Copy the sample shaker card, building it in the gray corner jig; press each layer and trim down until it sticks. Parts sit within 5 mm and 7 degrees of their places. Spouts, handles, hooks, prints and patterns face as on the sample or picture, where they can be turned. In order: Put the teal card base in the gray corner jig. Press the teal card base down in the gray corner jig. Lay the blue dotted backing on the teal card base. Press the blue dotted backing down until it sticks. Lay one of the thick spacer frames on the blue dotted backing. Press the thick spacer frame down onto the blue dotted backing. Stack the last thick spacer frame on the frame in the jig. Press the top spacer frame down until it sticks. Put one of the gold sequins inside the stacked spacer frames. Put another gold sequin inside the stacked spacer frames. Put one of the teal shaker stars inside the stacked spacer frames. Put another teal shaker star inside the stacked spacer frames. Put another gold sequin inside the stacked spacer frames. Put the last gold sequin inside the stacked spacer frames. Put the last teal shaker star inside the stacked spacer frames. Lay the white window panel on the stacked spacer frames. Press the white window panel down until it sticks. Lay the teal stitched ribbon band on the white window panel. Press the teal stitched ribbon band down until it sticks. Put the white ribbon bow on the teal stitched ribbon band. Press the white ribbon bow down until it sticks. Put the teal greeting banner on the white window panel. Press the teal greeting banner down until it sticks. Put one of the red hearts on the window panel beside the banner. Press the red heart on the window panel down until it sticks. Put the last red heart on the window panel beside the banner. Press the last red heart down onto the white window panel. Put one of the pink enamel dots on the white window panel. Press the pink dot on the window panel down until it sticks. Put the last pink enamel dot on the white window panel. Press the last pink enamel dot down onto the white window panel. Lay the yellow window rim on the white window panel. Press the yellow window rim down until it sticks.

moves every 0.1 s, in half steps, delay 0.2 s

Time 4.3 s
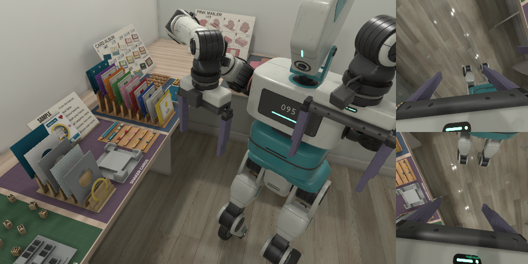C539 R505623391500600500570500429128e489569463 L568602346500600500425500566128e639556358

R460510527500538500500
R460512527500538500500e493502532
R458512526500538500500e493502532
R458510526500538500500e491504529
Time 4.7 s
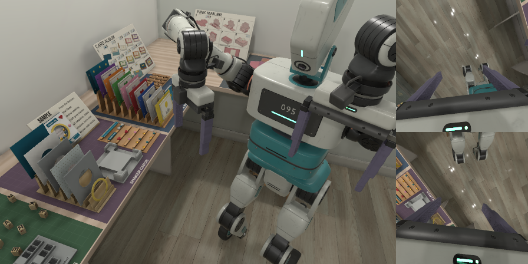C539 R497626396500600500550500413128e486571470 L568602346500600500425500566128e639556358

R459512529502538500500
R459512529502538500500
R460512527500538500500
R458512526500538500500
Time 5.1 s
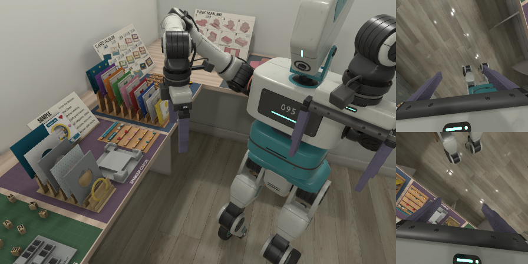C539 R488628403500600500522500402128e484572477 L568602346500600500425500566128e639556358

R458510526500538502500
R458510526500538502500e498504526
R460512527500536500500e498504526
R459512529500536500500
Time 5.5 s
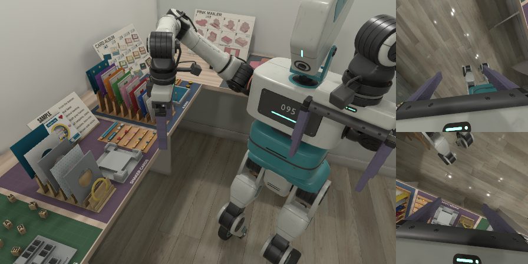C539 R479631408500600500493500400128e482574483 L568602346500600500425500566128e639556358

R459512529500538500500
R460512527502538500500
R460510527502538500500
R460512527500538500500e488524519
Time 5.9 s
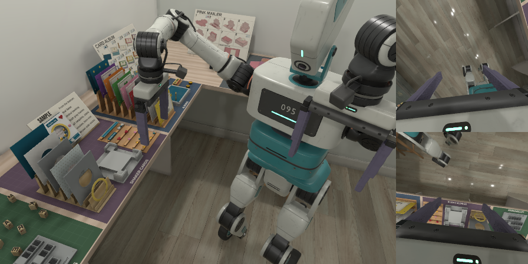C539 R470633415500600499465500406128e481576489 L568602346500600500425500566128e639556358

R457512528500538502500
R457512528500538500500
R460510527500538500500
R460510527500538500500
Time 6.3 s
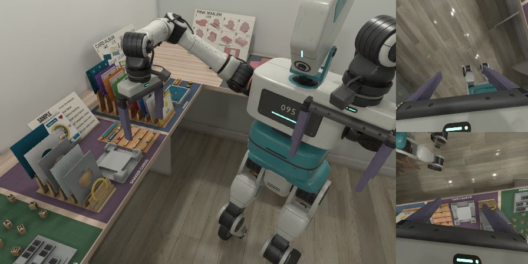C539 R461636421500600500439500421128e479580493 L568602346500600500425500566128e639557358

R458512526502536502500e491522513
R458512526502536502500
R458512526500538500500
R459510529500538500500
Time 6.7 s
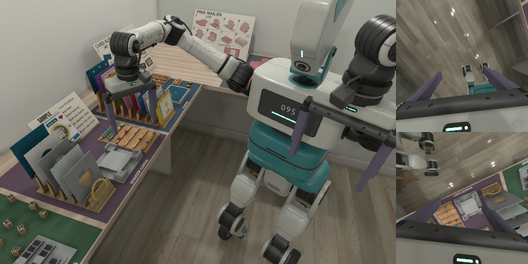C539 R451638427500600500419500442128e478584496 L568602346500600500425500566128e639557358

R459512529500538500500
R460512527500538502500e493518509
R458512526500538502500e491520507
R460512527500538500500
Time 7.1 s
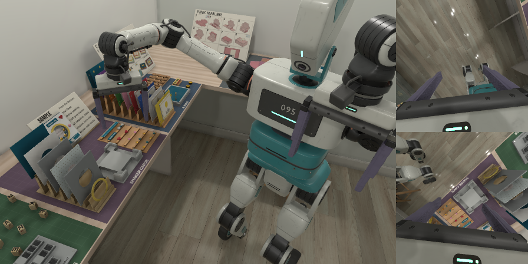C539 R442641433501600500405501468128e477587498 L568602346500600500425500566128e639557358

R460512527500538500500
R460512527500536500500
R458512526500536500500
R460510525502534502500
